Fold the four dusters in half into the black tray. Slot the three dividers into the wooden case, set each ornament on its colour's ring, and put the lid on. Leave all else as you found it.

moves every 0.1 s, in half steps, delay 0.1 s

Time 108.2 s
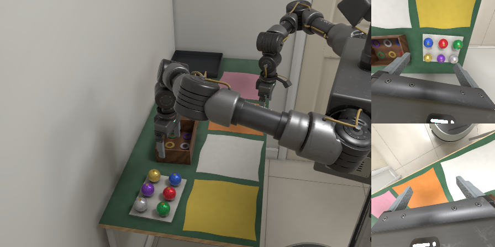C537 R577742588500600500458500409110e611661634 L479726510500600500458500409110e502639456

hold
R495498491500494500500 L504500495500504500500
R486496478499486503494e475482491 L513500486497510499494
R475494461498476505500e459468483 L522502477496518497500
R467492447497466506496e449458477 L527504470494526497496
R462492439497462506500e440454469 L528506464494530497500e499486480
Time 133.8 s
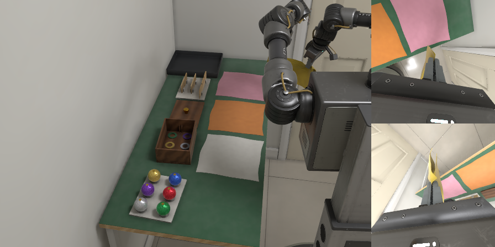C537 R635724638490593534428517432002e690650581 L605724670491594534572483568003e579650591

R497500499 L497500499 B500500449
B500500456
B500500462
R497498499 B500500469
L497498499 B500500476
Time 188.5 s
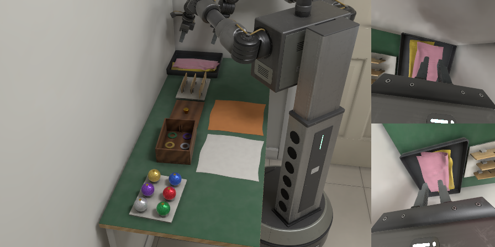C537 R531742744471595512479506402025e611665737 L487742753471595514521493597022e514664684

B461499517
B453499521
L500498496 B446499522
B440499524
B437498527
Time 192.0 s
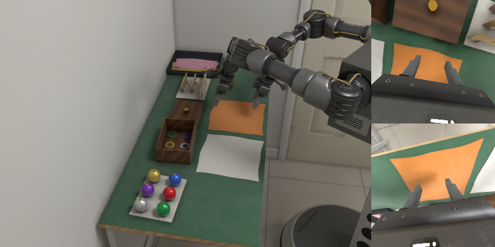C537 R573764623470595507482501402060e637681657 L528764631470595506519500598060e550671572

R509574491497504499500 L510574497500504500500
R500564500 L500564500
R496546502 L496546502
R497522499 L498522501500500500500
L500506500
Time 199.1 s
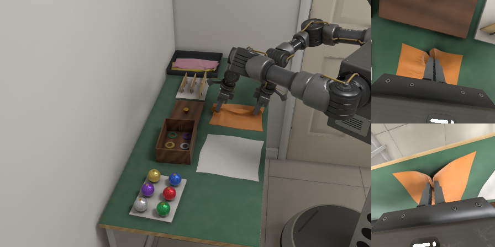C537 R573773621470595507478500402008e637691656 L529773631470595507522500598003e551680573

R500450500 L500448500502500499500
R498448501502500499500e495454496 L498448501
R500450500504500498500e492444493 L500450500502500499500
R499448498 L500448500503500501500
R504452498504500498500e496444493 L501452497504500500500
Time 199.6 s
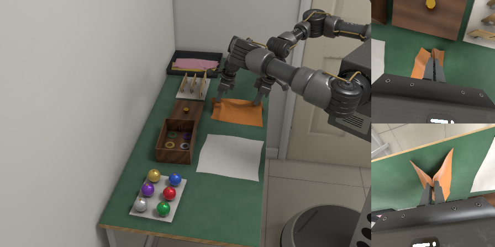C537 R573760622470595508478501402008e636680656 L530760631470595508522499598003e549670571

R500446500e499442494 L498446501
R500448500504500498500e495442487 L500448500504500498500
R500448500504500498500e497440486 L500448500504500498500
R497448504505498497500e499440485 L496450502506498499500
R493452508506496499500 L490452503506496499500
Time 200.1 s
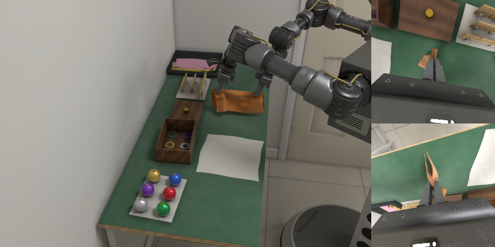C537 R573747622471595511478504402008e635666654 L529747631471595511522495598003e547662567

R484458517506494499500 L482456505506492499500
R478462526508490498500 L475462509506490499500
R473468530508488498500 L470468512506488499500
R471472531508486498500 L467472511506486499500
R469474535507486501500 L465474512508486498500
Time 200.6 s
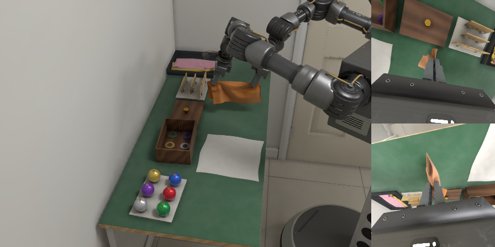C537 R568738627472595514486511402008e635657651 L524737633471595514514490598003e546657564

R469476535507484501500 L465476512509486500500
R467480536507484501500 L465480512507484501500
R466482534507486501500 L465482512507484501500
R467482536507486501500 L465482512507484501500
R467484536507486501500 L467482511507486501500
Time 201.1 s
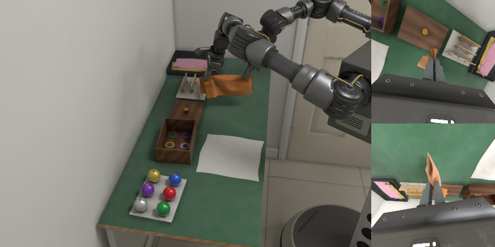C537 R560732636470594516499516401008e635655649 L515732636470594516501483599003e548656566

R472486529506488499500 L473486510505488502500
R481492519504490500500 L480492506505492502500
R490494510 L490496503503496501500
R497498504
hold
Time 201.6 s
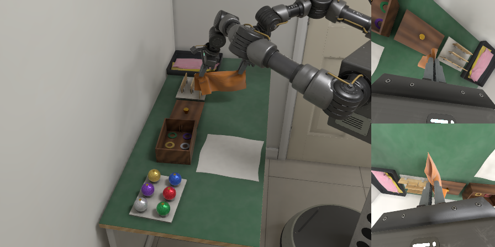C537 R555730641469593517507520402008e634654647 L510730637468593518494479598003e549657567

hold
hold
hold
L500500500
hold
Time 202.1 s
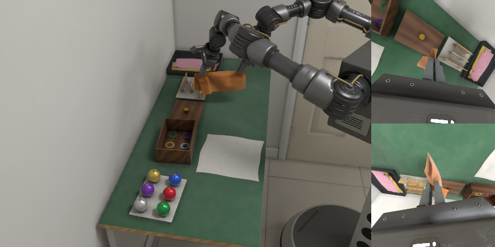C537 R555730641468593517507520402008e634654647 L510730637468593518494479598003e549657567

hold
hold
hold
hold
hold
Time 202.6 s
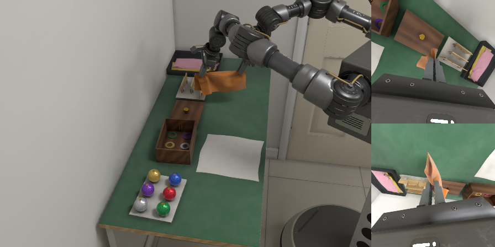C537 R555730641468593517507520402008e634654647 L510730638468593518494479598003e549657567

hold
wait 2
L500500500500498504500
L500500500499498507500
L498500501499496512500
L498500501499496514500
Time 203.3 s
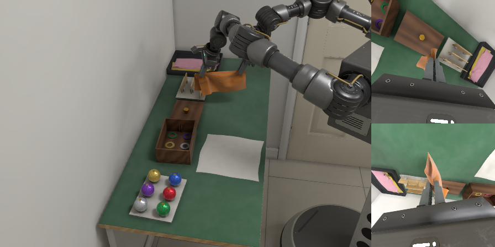C537 R555730641468593517507520402008e634654647 L510730638466592517493479598003e549657567

L500500500500496516500
L499498498500496516500
L497498499500496516500
L497500499498496517500
L498500501498496517500
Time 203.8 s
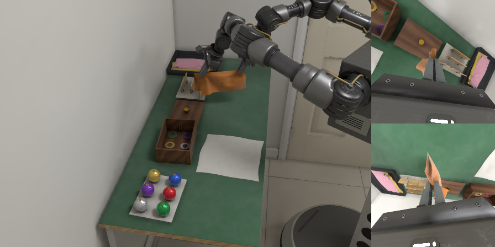C537 R555730641468593517507520402008e634654647 L510730638454587515493479597003e550657568

L500500500499496514500
L500500500499496512500
L499500498499496510500
hold
L497500499
